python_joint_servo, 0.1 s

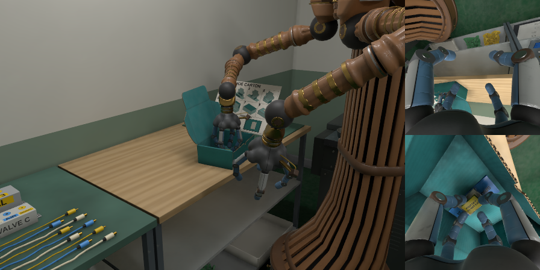R joints 31 73 -113 109 65 -76 17, 539 -38 48, 0 0 -100, 39 92 -1, 43, tips 0 -32 178, 32 0 178, 0 31 178, -32 0 178. L joints 96 98 -127 122 101 -40 -84, 422 467 130, 13 -37 -92, 11 93 -36, 109, tips 0 64 179, 64 0 179, 0 -64 179, -65 0 179. Torso joints 461. Base. Camera 516 1480 642, 9 -94 -33, -100 -9 -1
right.servo_j([0.549, 1.268, -1.964, 1.907, 1.141, -1.325, 0.299])
right.gripper.move(0.043)
right.move_thumb(0.000, -0.032, 0.178)
right.move_index(0.032, 0.000, 0.178)
right.move_middle(0.000, 0.031, 0.178)
right.move_ring(-0.032, 0.000, 0.178)
left.servo_j([1.671, 1.713, -2.212, 2.126, 1.761, -0.692, -1.473])
left.gripper.move(0.109)
left.move_thumb(0.000, 0.064, 0.179)
left.move_index(0.064, 0.000, 0.179)
left.move_middle(0.000, -0.064, 0.179)
left.move_ring(-0.065, 0.000, 0.179)
torso.move(0.461)
base.move(0.000, 0.000, 0.000)

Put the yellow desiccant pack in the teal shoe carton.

right.gripper.move(0.049)
right.move_thumb(0.000, -0.035, 0.179)
right.move_index(0.035, 0.000, 0.179)
right.move_middle(0.000, 0.034, 0.179)
right.move_ring(-0.034, 0.000, 0.179)
left.gripper.move(0.110)
left.move_thumb(0.000, 0.065, 0.179)
left.move_index(0.065, 0.000, 0.179)
left.move_middle(0.000, -0.065, 0.179)
